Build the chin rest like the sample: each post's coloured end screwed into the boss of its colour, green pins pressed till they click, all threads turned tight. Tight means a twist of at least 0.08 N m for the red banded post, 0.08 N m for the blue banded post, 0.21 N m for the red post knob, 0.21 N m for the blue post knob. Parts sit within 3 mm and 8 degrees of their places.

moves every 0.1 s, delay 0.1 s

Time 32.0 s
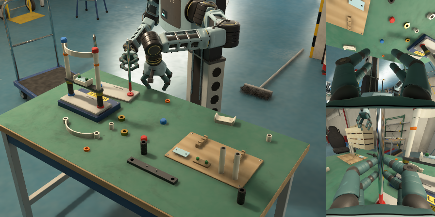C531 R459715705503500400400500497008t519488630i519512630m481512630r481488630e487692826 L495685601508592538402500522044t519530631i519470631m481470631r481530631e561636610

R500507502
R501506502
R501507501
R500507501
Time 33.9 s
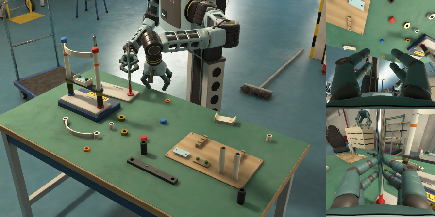C531 R459718705503500400400500497008t519488631i519512630m481512630r481488630e489693825 L495685601508592538402500522044t519530631i519470631m481470631r481530631e561636610

hold
R501500503
R501501503
R502503503
R501506502
R501507501
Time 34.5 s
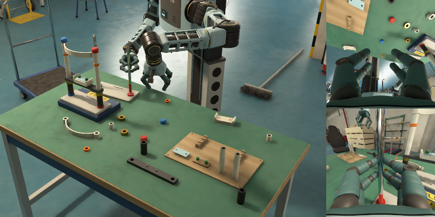C531 R459718705503500400400500497008t519488631i519512630m481512630r481488630e489693825 L495685601508592538402500522044t519530631i519470631m481470631r481530631e561636610

R500499501
hold
hold
hold
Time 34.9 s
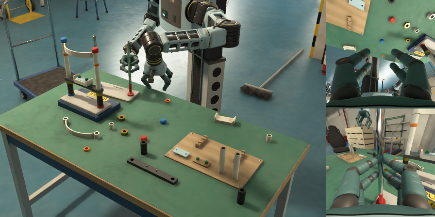C531 R459718705503500400400500497008t519488631i519512630m481512630r481488630e489693825 L495685602508592538402500522044t519530631i519470631m481470631r481530631e561636610

hold
hold
R501498502
R501496501
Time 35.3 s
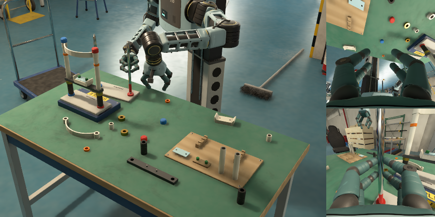C531 R459718705503500400400500497008t519488631i519512630m481512630r481488630e489693825 L495685601508592538402500522044t519530631i519470631m481470631r481530631e561636610

hold
R501497501
hold
R501499501499500500500
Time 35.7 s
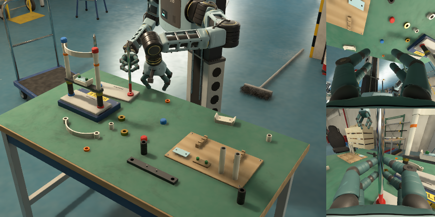C531 R459717705503500400400500497008t519488631i519512630m481512630r481488630e489693826 L495685601508592538402500522044t519530631i519470631m481470631r481530631e561636610

R500499501
hold
hold
hold
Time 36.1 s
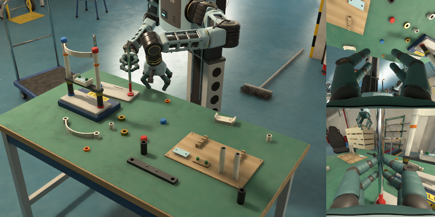C531 R459717705503499400400500497008t519488631i519512630m481512630r481488630e489693826 L495685601508592538402500522044t519530631i519470631m481470631r481530631e561636610

R500500500
R500502499
R501504499
R501506500
R501507501
R500507501
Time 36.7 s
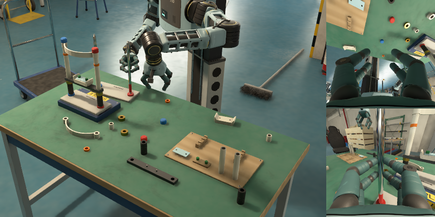C531 R459718705503499400400500497008t519488631i519512630m481512630r481488630e490694825 L495685601508592538402500522044t519530631i519470631m481470631r481530631e561636610

R500499502
hold
hold
hold
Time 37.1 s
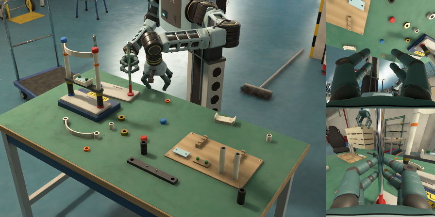C531 R459719705503500400400500497008t519488631i519512630m481512630r481488630e490694825 L495685601508592538402500522044t519530631i519470631m481470631r481530631e561636610

hold
hold
R500500502t500509497i500485493m500486494r500513495 Lt500495500i500505500m500505500r500495500
Rt500502499i500496499m500497499r500503499 L500500502
Rt500499500i500502500m500502500r500499500 Lt500495500i500505500m500505500r500495500
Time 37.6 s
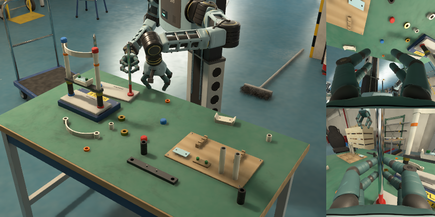C531 R459719705503500400400500497008t519488631i519512630m481512630r481488631e490694825 L495685601508592538402500522039t519528631i519472631m481472631r481528631e561636610

R500501501t500497500i500504500m500504500r500497500 Lt500495499i500508498m500508498r500492498
Rt500493500i500507500m500506500r500494500 Lt500499500i500501500m500501500r500499500
R500500504t500489500i500510500m500510500r500489500
R499497517501498500500t500491500i500508500m500508500r500491500 Lm500498501r500502501
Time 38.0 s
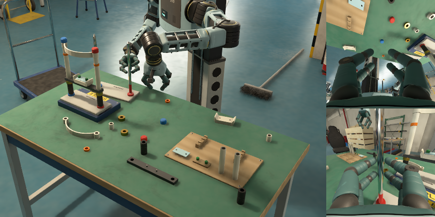C531 R459719705503499400400500497019t519482631i519518631m481517631r481483631e490694825 L495685602508592538402500522030t519524631i519477631m481477631r481523631e561636610

R499492530503494500500t500496500r500495500 L500499503500501500500i500499500m500499500
R498479534507481501500 L498496515498507500500
R498465528512468503500 L495492531497515501500
R498454519516458505500 L492488549495524502500
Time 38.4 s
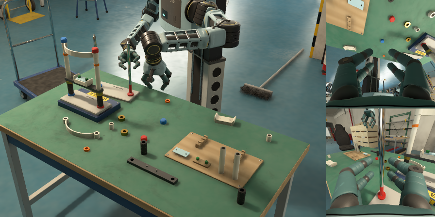C531 R459715713515504401401500485032t519476631i519524631m481524631r481476631e487688830 L495685604510592537403500525032t519524631i519476631m481476631r481524631e561636610

R498450514518453508500 L489486562495530502500
R498450511518452511500 L488484571494535503500
R498451510518452514500 L489482576494538504500
R498452510516452517500 L489481578495539505500e468481499
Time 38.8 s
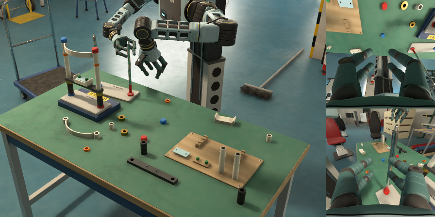C531 R460700717560524423421499438032t519476631i519524631m481524631r481476631e460676831 L491681623518595526417500556032t519524631i519476631m481476631r481524631e559635609

R497453510513452518500 L489481579495539506500
R496455510510451520500 L489482580496539506500
R494457511508451521500e452487425 L489482580497539507500
R493461513505451522500e455468432 L489482580498540507500
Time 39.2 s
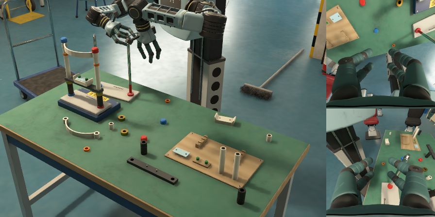C531 R459685722582546468464499407032t519476631i519524631m481524631r481476631e442677812 L487675648520597510450501586032t519524631i519476631m481476631r481524631e547628610

R491465516502451522500e460452444 L489482579499540507500
R488470520499451521500e466437459 L488483580500540507500
R484476523496451521500e473423476 L485485579501541508500
R480483527494452520500e481412489 L479488578502543509500
